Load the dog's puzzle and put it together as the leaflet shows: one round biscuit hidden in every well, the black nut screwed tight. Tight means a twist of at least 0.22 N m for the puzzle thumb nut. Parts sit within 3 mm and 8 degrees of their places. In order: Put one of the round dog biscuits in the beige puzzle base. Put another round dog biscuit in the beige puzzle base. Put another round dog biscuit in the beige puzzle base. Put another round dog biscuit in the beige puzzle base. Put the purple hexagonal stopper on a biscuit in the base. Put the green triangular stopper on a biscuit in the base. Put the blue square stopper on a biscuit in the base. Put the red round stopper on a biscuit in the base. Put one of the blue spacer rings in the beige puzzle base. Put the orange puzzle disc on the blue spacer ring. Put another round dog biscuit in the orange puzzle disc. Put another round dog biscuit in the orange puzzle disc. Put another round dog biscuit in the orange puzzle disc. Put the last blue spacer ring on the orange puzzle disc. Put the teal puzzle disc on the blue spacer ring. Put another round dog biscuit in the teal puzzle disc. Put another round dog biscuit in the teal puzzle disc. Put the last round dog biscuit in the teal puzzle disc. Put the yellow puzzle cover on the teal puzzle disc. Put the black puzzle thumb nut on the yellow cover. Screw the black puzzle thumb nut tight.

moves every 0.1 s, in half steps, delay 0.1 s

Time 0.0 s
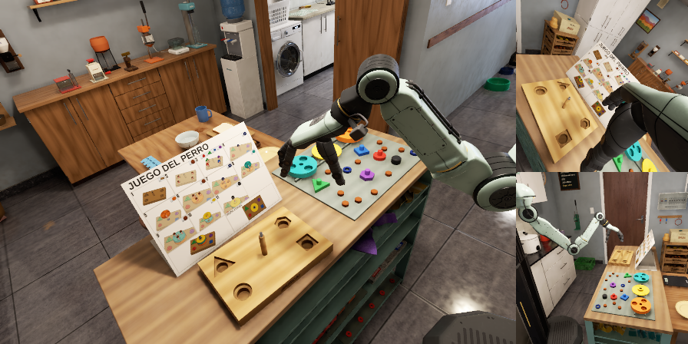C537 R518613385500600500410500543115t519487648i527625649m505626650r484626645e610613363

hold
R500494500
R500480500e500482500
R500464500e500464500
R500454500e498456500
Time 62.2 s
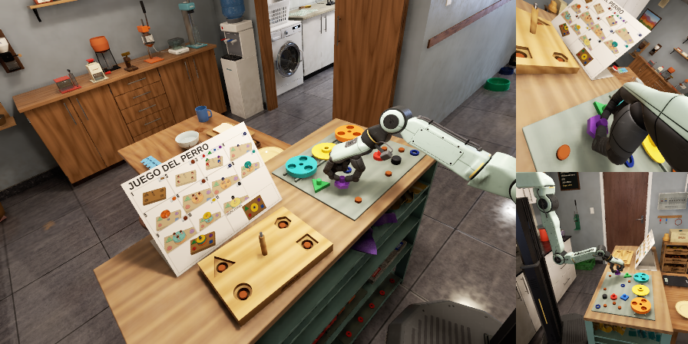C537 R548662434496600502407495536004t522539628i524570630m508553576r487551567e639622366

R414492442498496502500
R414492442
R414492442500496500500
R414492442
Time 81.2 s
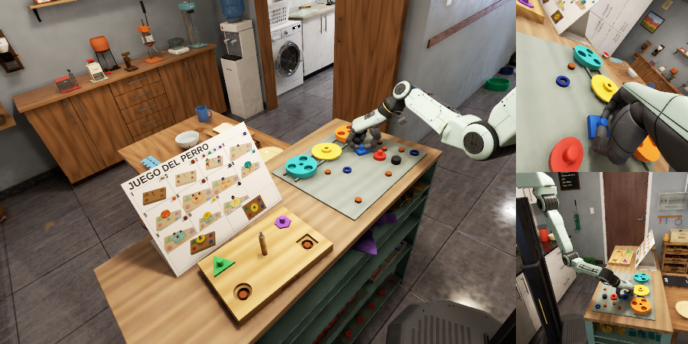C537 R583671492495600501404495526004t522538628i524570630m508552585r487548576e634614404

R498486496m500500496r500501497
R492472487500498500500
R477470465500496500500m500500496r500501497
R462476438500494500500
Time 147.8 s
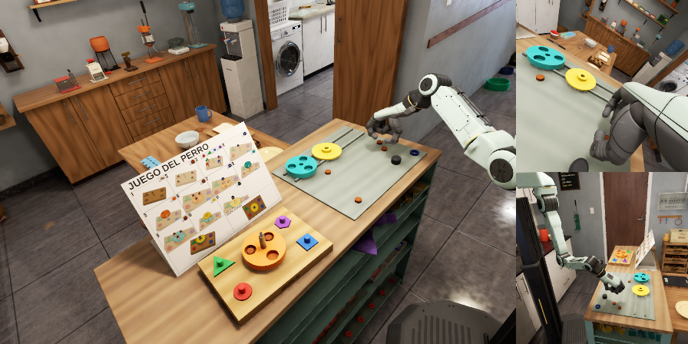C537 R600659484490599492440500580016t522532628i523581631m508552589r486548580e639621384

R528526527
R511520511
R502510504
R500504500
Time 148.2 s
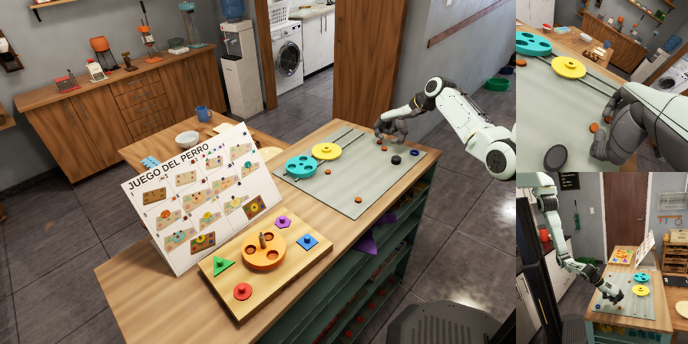C537 R607665490489599492441500581016t522532628i523581631m508552589r486548580e640620388

hold
hold
R492508501t500502500i500498500
R486518502t500501500
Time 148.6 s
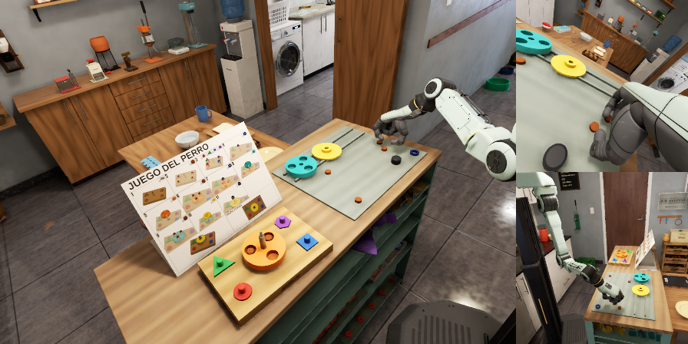C537 R608666491490599492441500581016t522532628i523581631m508552589r486548580e640620388

R488528502t500502499i500498499m500500497r500500497
R496530501t500502500i500497500m500501500r501500500
R500524500t500504500i501495500m500500501r500500501
R500516500
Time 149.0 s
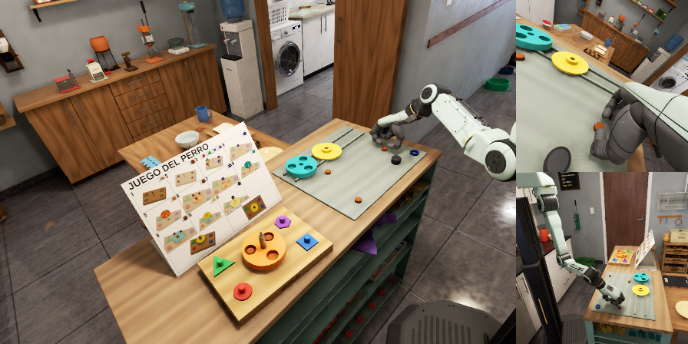C537 R605671491490599492441500581013t522534628i523579630m508552588r487548578e640620388

Rt500503500i501495500
Ri500495500
Rt500502500i500495500
Rt500499500i500499500
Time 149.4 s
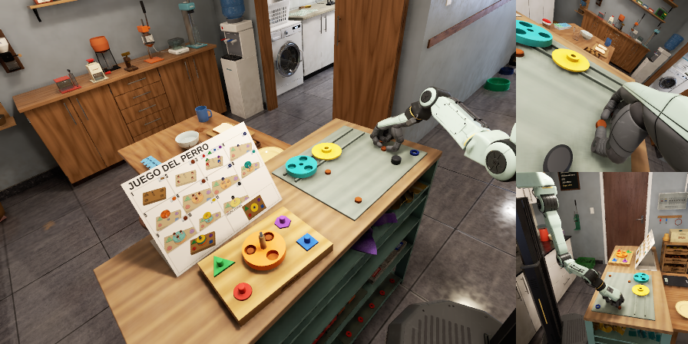C537 R605673491490599492441500581007t522537628i524573631m508552589r486548580e640620388

Rt500500499i500499499m500500497r500500497
Rm500500496r500500496
Rt500503499i500498499m500500496
Rm500500497r500501497
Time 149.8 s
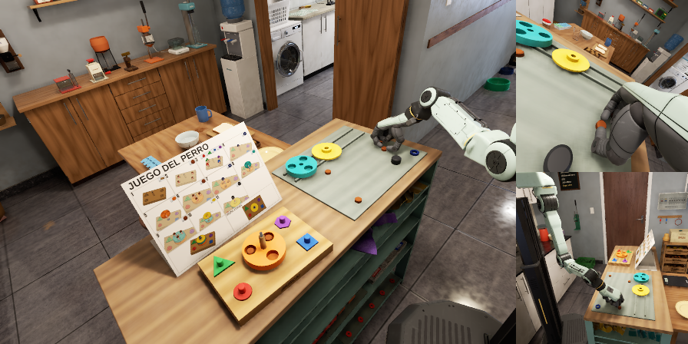C537 R605673491490599492441500581007t522536628i524572631m508552587r486548577e640620388

Rm500500497
Rr500501498
R500498500
R498486496
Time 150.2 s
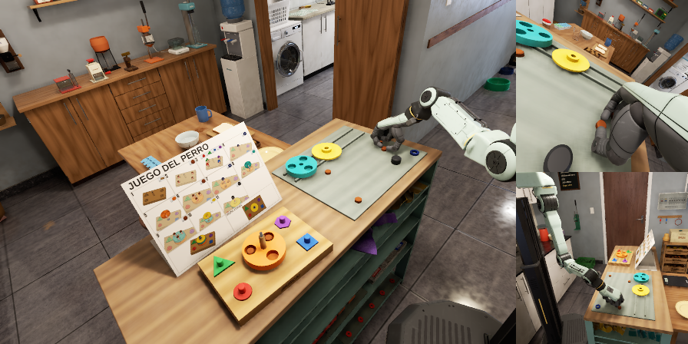C537 R605673491490599492441500581006t522537629i524572631m508552583r486549574e640620388

R491472489500502500500
R472468469500506500500
R453472448500508500500
R434478426500512500500
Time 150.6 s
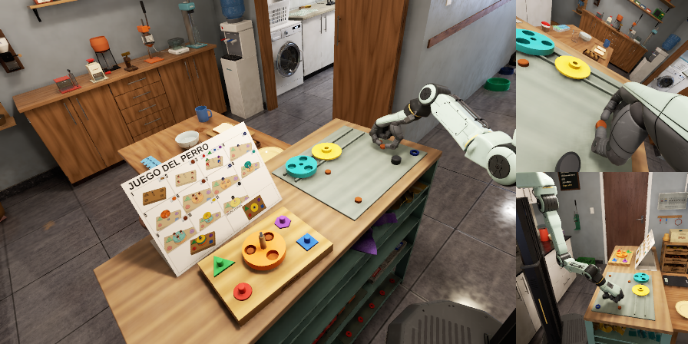C537 R603668488489599493443500582006t522537629i524572631m508552583r486550574e639620385

R420482413500514500500
R418486410500516500500
R420486411500516500500
R423488417498514500500
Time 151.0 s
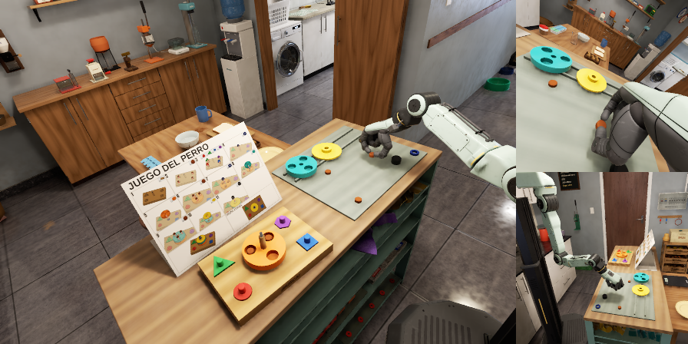C537 R586664470490599495452500588006t522537629i524572631m508552583r486550574e640622369

R425490419498512502500
R427490421498512502500
R430490422498512502500
R430490424498512500500
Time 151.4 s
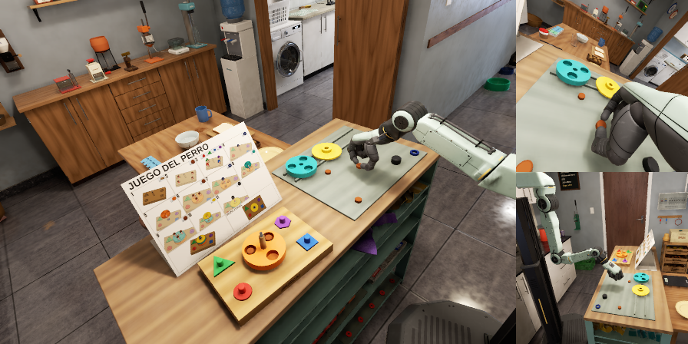C537 R570662452489599496461500592006t522537629i524572631m508552583r486550574e643622362

R430490424498514500500
R428490425498514502500
R428492423498512502500
R427490421498512500500
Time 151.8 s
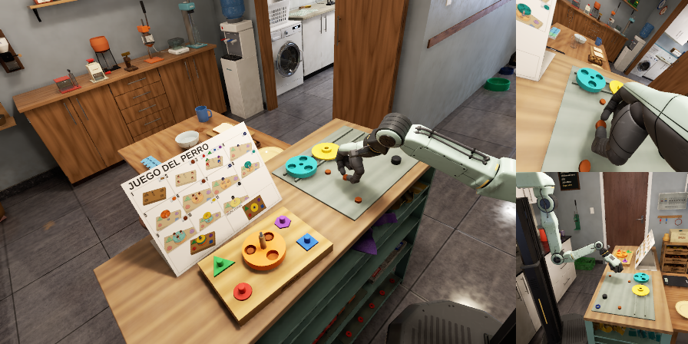C537 R552659433488599497473499596006t522537629i524572631m508552583r486550574e643622363

R425488417498512500500
R418488414498514500500
R416488410498516500500
R414488408498516498500
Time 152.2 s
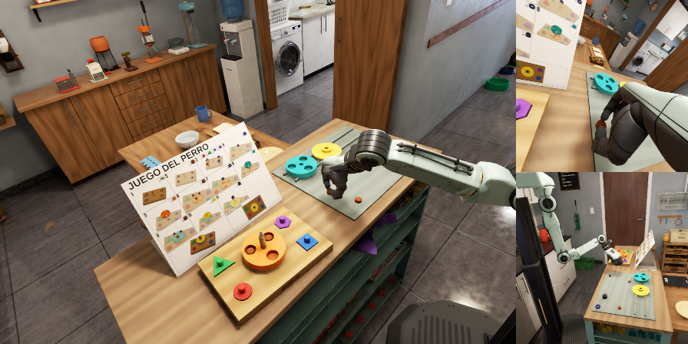C537 R537657417488599499482499598006t522537629i524572631m508552583r486550574e634622366

R414488408496514499500
R414488408496514501500
R416488408498514500500
R416486408498514500500
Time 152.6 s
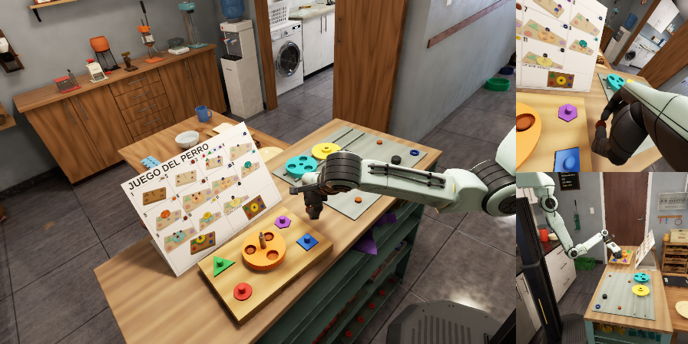C537 R516654395487599500496499600006t522537629i524572631m508552583r486550574e615619365

R416486410498514500500
R418488412498514500500
R427490421498514500500
R442494437498510500500
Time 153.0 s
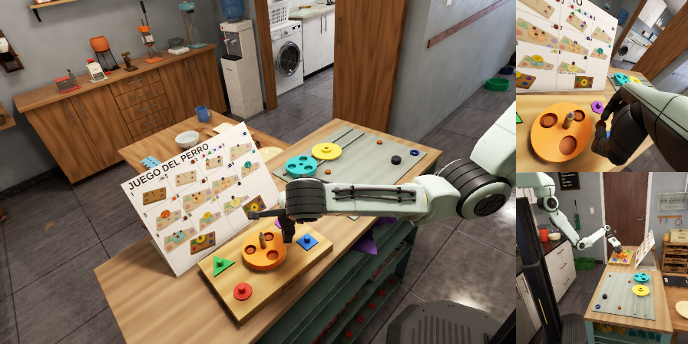C537 R498651375488599502507499600006t522537629i524572631m508552583r486550574e594610357

R458498455498506500500
R476504473498504500500
R489504489
R496502497
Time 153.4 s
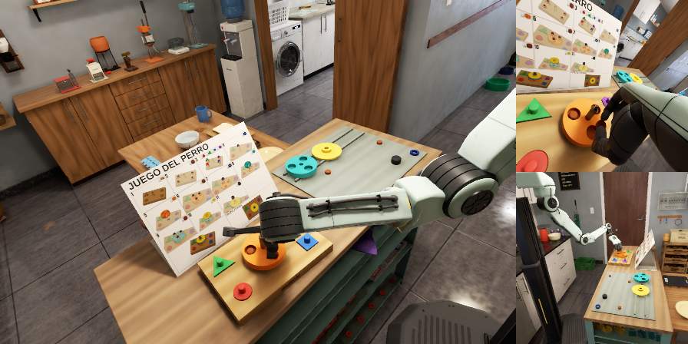C537 R490652367488599502512500599006t522537629i524572631m508552583r486550574e582602352

R500500500
hold
hold
R500512500
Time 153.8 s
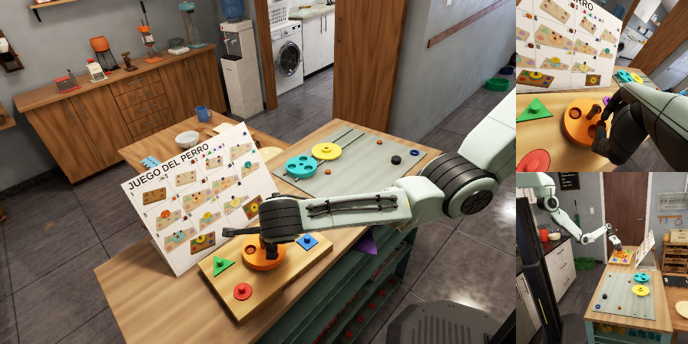C537 R490652366488599501512500599006t522537629i524572631m508552583r486550574e581602352

R498524500
R498536500
R500540500
R502532500
